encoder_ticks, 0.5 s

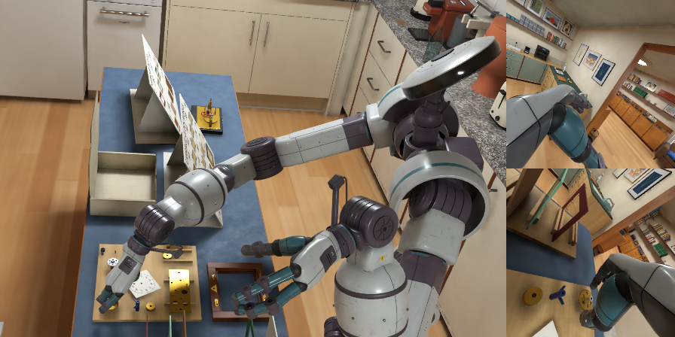R joints 72 2 -73 63 50 -47 -19, 798 257 49, 33 -9 -94, 30 95 2, 32, tips 21 22 153, 22 94 154, 9 54 93. L joints 29 52 42 135 25 -104 91, 470 636 609, 90 3 -44, -2 -99 -11, 119, tips 21 14 152, 30 -130 154, 6 -130 154. Torso joints 552. Base. Camera 520 1418 1396, -3 -81 -58, -99 -7 15
2863,2069,1212,2763,2611,1508,1833,32,21,22,153,22,94,154,9,54,93,2375,2640,2524,3584,2331,862,3080,119,21,14,152,30,-130,154,6,-130,154,552,0,0,2048

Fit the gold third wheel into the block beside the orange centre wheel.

2855,2065,1210,2749,2608,1520,1826,31,21,24,153,21,94,154,9,54,92,2375,2640,2524,3584,2331,863,3080,119,21,13,152,30,-130,154,6,-130,154,552,0,0,2048
